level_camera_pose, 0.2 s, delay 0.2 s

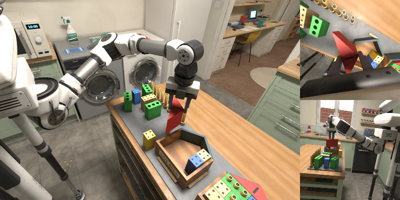R 125 398 446, -1 100 0, 96 1 -30, 50. Base. Camera 606, 2 63 78, 100 -4 0
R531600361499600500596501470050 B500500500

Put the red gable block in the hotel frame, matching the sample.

R548600351499600500596501528040
